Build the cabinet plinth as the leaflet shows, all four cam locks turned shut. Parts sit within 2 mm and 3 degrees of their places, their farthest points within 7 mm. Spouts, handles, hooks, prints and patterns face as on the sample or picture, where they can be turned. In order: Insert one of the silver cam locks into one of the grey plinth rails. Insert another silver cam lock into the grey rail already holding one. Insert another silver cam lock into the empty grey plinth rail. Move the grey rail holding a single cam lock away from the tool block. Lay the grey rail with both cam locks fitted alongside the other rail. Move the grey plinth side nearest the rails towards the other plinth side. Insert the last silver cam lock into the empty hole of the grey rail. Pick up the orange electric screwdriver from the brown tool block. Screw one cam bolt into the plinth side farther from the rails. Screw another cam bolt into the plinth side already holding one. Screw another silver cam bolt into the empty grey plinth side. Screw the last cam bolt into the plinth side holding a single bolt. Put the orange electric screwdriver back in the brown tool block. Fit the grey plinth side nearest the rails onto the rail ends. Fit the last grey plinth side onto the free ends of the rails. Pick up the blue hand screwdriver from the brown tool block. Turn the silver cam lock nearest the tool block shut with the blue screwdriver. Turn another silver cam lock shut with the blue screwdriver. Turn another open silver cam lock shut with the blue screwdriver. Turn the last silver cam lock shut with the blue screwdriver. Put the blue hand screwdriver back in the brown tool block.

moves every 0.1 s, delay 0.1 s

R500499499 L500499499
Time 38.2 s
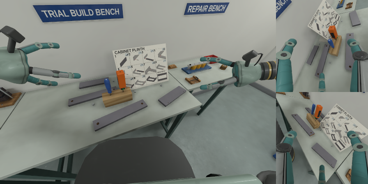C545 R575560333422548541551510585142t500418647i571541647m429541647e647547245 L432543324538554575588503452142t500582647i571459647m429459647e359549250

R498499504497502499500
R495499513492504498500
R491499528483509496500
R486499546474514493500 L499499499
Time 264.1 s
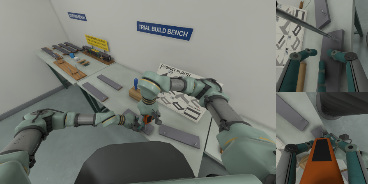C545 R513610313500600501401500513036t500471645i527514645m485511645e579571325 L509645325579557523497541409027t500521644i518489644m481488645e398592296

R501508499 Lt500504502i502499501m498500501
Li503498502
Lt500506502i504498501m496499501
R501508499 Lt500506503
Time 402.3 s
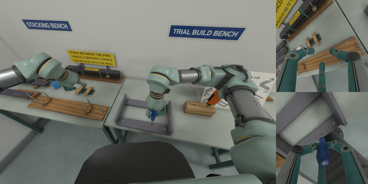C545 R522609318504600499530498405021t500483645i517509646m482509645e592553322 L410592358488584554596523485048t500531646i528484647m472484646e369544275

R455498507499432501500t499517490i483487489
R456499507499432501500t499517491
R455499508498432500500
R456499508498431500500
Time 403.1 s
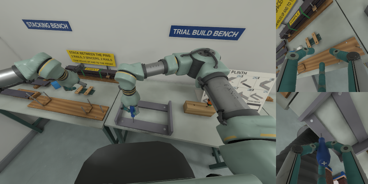C545 R491609324504600501594496533021t500484645i518509646m483509645e558540328 L411592358488584554596523485048t500531646i528484647m472484646e370544275

R458499508499435500500t499516491
R460498507499441500500t499516492
R469498506499452500500t499516492m519489489
R477498505499465500500t499516492
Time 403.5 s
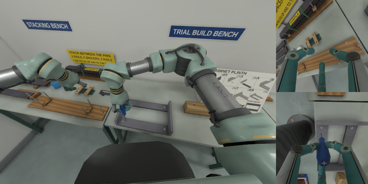C545 R478609327504600502554496584021t500484645i518509646m483509645e545536327 L411592358488584554596523485048t500531646i528484647m472484646e370544275

R488499502500478501500t499516492
Rt499516491i481488488
Rt499516491
R501498499t499516491
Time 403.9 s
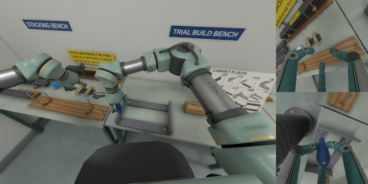C545 R474609327503600502537497593021t500483645i518509646m483509645e542535326 L411592358488584554596523485048t500531646i528484647m472484646e370544275

Rt499516492
Rt499516492m519490489
hold
hold
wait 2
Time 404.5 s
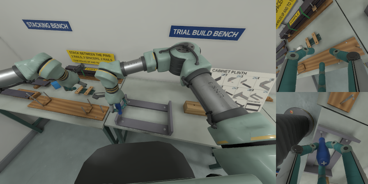C545 R474609327503600502536497593021t500484645i517509646m483509645e542535326 L411592358488584554596523485048t500531646i528484647m472484646e370544275

hold
R503499499
hold
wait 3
R501499498500503500500
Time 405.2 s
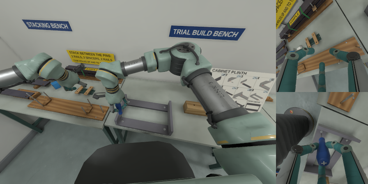C545 R475609327503600502536497593021t500484645i517509646m483509645e542535326 L411592358488584554596523485048t500531646i528484647m472484646e370544275

R501499499500506500500t499516492i480488488m520490488
R500500498501511500500
R501500498501515501500
R501501497502518501500
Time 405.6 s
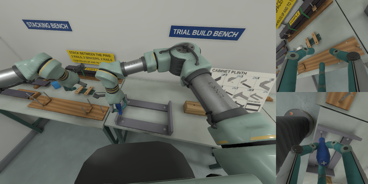C545 R474610327503600503543497590021t500484645i517509646m483510645e542536326 L411592358488584554596523485048t500531646i528484647m472484646e370544275

R502501497502520501500
R502501497502518501500
R502501498501515501500
R502502498501510501500t499515492i480489488m520491489
